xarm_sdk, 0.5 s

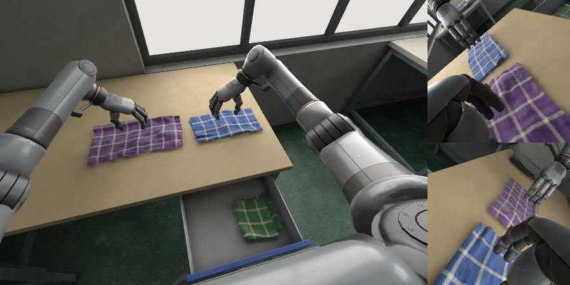R 654 -200 829, -1 1 -100, 0 100 1, 59, tips 16 9 124, 27 85 125, 6 85 124, -16 85 121. L 682 158 820, -1 1 -100, 1 100 1, 59, tips 17 -9 124, 27 -85 125, 6 -85 125, -16 -85 121. Base. Head -14 52. Camera 143 -19 1352, 59 -15 -80, -24 -97 0
right.set_servo_cartesian([653.5, -200.1, 828.8, 179.7, -0.6, 179.9])
right.set_gripper_position(524)
right.move_thumb(16.4, 9.0, 123.7)
right.move_index(27.0, 84.6, 124.8)
right.move_middle(5.6, 84.7, 124.3)
right.move_ring(-16.0, 84.8, 120.9)
left.set_servo_cartesian([682.2, 157.7, 820.3, 179.5, -0.4, 179.4])
left.set_gripper_position(526)
left.move_thumb(16.6, -8.9, 123.6)
left.move_index(27.0, -85.1, 125.1)
left.move_middle(5.6, -84.6, 124.7)
left.move_ring(-16.0, -84.9, 120.8)
base.move(0.0, 0.0, 0.0)
head.move(-14.1, 52.0)

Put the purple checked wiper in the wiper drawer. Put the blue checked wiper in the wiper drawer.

right.set_servo_cartesian([664.3, -200.9, 822.8, 179.9, -0.1, 179.8])
right.set_gripper_position(523)
right.move_thumb(16.6, 9.4, 123.7)
right.move_index(26.9, 84.1, 124.8)
right.move_middle(5.6, 84.6, 124.4)
right.move_ring(-15.9, 84.6, 120.9)
left.set_servo_cartesian([682.4, 158.0, 820.6, 179.6, -0.5, 179.4])
left.set_gripper_position(528)
left.move_thumb(16.7, -8.7, 123.6)
left.move_index(26.9, -85.3, 125.1)
left.move_middle(5.6, -84.0, 124.7)
left.move_ring(-15.9, -84.4, 120.8)
head.move(-14.0, 51.9)
